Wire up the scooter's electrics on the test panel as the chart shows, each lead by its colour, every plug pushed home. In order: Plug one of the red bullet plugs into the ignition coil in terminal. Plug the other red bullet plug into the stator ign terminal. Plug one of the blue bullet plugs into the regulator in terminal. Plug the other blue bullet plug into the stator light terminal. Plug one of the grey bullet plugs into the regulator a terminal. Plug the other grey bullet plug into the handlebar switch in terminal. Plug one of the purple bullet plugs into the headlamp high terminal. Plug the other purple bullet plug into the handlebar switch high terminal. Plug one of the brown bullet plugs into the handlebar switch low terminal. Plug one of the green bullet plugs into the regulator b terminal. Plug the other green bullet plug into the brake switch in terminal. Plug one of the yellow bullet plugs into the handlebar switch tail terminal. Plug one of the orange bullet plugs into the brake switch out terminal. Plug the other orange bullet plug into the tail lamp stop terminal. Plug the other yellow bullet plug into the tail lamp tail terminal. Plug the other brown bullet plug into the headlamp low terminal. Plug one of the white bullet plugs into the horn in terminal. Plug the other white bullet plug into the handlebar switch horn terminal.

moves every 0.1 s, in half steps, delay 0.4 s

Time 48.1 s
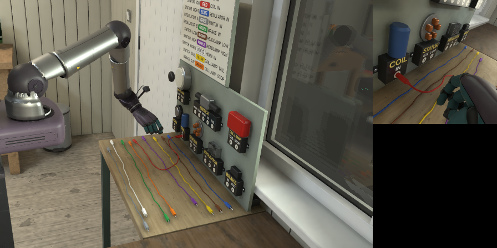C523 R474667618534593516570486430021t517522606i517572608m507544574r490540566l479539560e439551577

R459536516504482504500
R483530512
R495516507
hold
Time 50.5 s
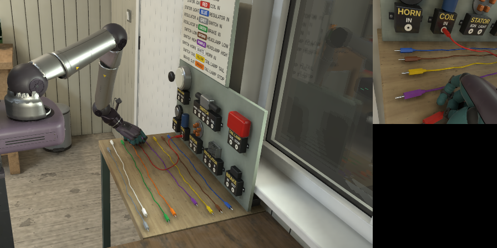C523 R455684624515593535596495471021t518522606i517572608m507544574r490540565l479539560e437558582

Rt498503500i500495500
Rt499503500i501495500
Rt499504500i501495500
Rt499504500i501495500
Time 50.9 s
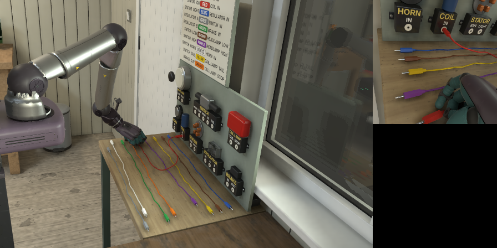C523 R455684624515593535596495471014t519526607i518565608m507544574r490540565l479539560e437558582

Rt498504500i500495500
Rt498504500i500495500
Ri500499500
Rt499502498i501497498l500501499
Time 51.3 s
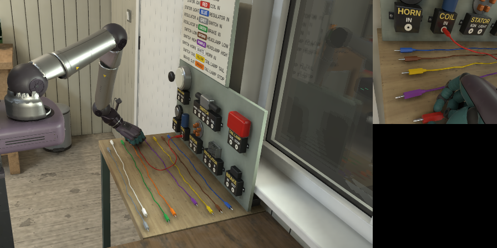C523 R455684624515593535596495471007t519529607i519559608m507544574r490540565l479539560e437558582

Rt499505497i501494497m500500497r500500497l500500498
Rl501500497
R498494498m500500497r500500497l501500497
R498484496t500504498m500500497r500500497
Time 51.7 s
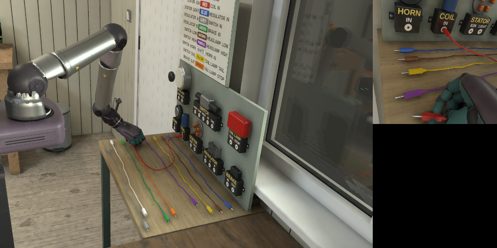C523 R455684624515593535596495471003t518532607i519556609m507544574r490540566l479539560e437558582

R498474496t500505498i501494498m500500497r500500497l501500497
R498466496t500503499i501496498m500500497r500500497
R494460497t500502499m500500497r500501498l500501498
R491456495
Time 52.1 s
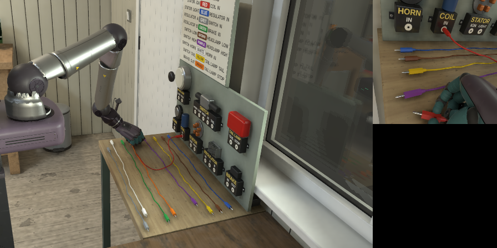C523 R455684624515593535596495471001t518534606i519555608m507544571r490540562l479539556e437558583

R493468495m499500500r499501500l499501500
R498480496t499502499m500500501r499501501
hold
hold
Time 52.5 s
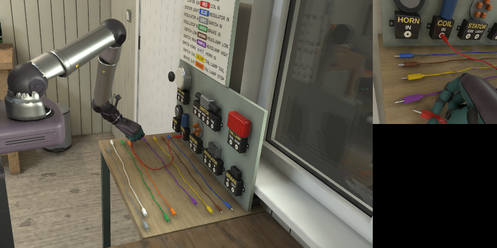C523 R454678624515593535596495472000t518534607i519555609m507544567r491541559l479540554e436554581

hold
R514488484500510500500t500503498m500500501l501500501
R531474471502520502500t500504498i501494497m500500499r500500499l501500500
R552460456502532502500m500500497r500501498l501501498
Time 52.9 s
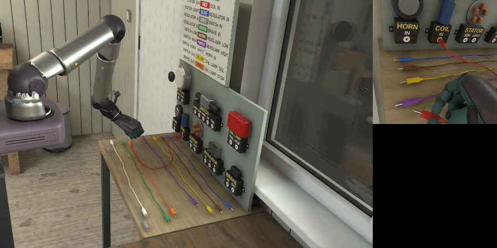C523 R454675624515593535596495471000t518534607i519555609m507544567r490542560l478540554e435550580

R561454447502540504500r500501497
R568452442502544504500t500505497m500501497
R570454440502544504500r500501498l500501499
R572462438502544504500
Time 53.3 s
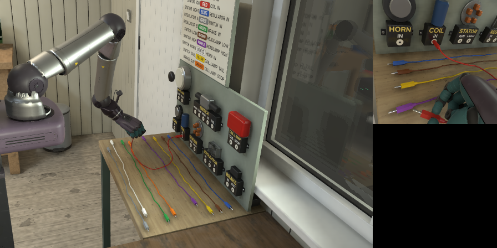C523 R458672620518592534593496463000t518534607i519555609m507544566r490542559l479540554e437547577

R573470434502546502500
R575486432502546502500
R575498430504546502500
R573514428502544504500
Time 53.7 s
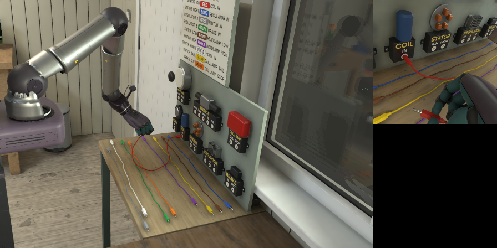C523 R468666612523592530583498444000t518534606i519555609m507545563r490543557l478542552e439543571

R573524428502546504500
R576530436502546504500
R577534448502544502500
R576530474504540502500
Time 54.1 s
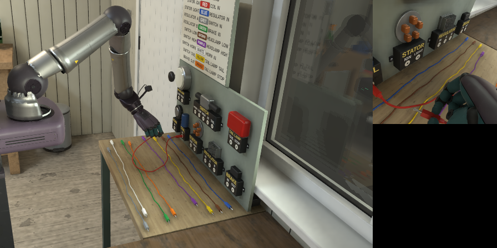C523 R481664601529592525565500424000t518534606i519555609m507545563r490543556l478542551e443541564

R570526497502534502500
R558518512502524502500
R544512513i501494496l500500499
R525504509t500506497i501493495
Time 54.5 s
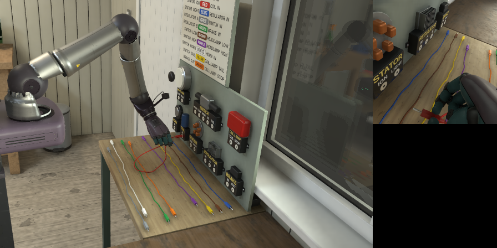C523 R494669591533593518544502410000t518534606i519555609m507545563r490543556l478542551e449546560

Rt500504498i501494496m500500499r500500499
hold
hold
hold
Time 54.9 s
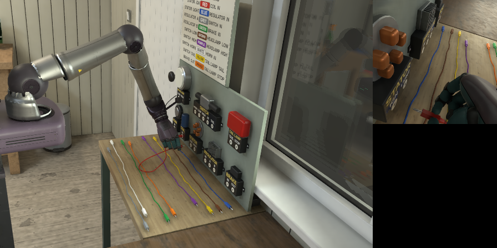C523 R503672593534593515531504405000t518534606i519555609m507545563r490543556l478542551e454555560

hold
R508500501498494498500
R515500504496488498500
R521500508
R521498508
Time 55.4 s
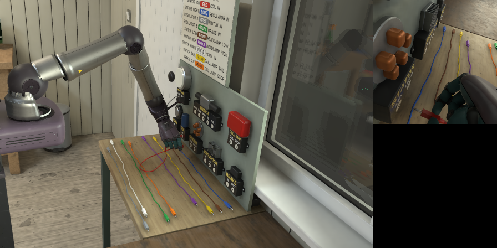C523 R504672593534593515531504405000t518534606i519555609m507545562r490543556l478542550e454556561

R519498506500498498500
R515500504
R510500503
R508498501
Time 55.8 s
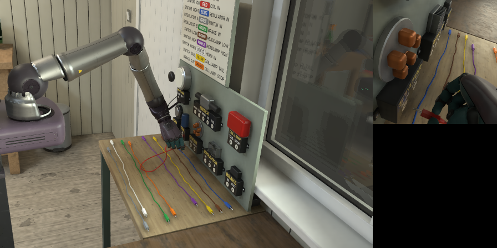C523 R507672595534593515536502407000t518534606i519555609m507545562r490543556l478542550e454556561

R506494501
R506492499
Rt500505498
hold
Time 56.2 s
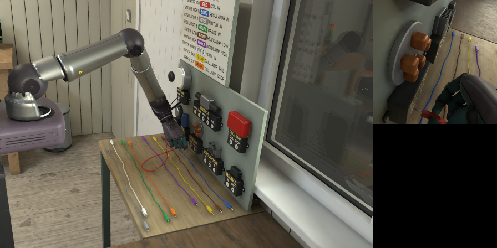C523 R509672596535593515536501407000t518534606i519555609m507545562r490543556l478542550e454558562

Rt500506497i501492495
Rt501507496
Rt501508496i502491494
Rt501509495i502490493
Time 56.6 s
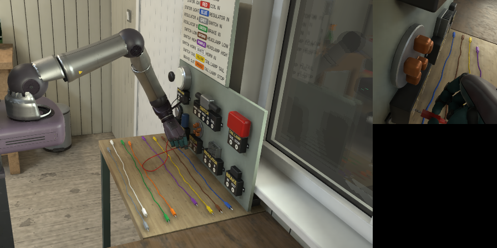C523 R510672596535593515536501407001t518534606i519555609m507545562r490543556l478542550e454558562

R502498500t502515491i504484489m500500501r500500501l501500501
R502496502t502520487i504480484
R504496504
R504496502t503522487i505479484r500500499
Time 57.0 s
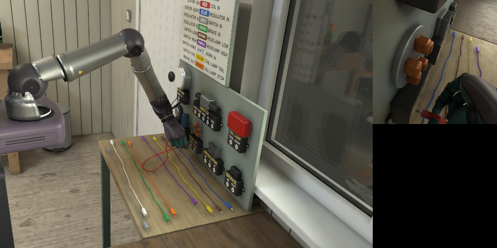C523 R510672596535593515536501407000t518534606i519555609m507545562r490543556l478542550e454558561

R508496501
R510496503
R513496505
R513496505
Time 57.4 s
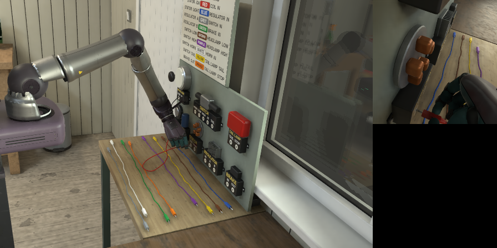C523 R510672596535593515536501407000t517535606i519555609m507545563r490543557l478542551e454558562

R513494507
R515494508
R519494508
R519494510
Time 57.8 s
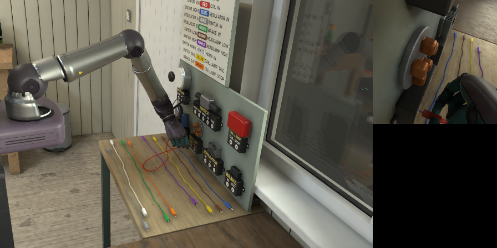C523 R511672597534593515536501407000t517536607i518555609m507545563r490543556l478542551e455559562

R519494510
R513496507
hold
hold
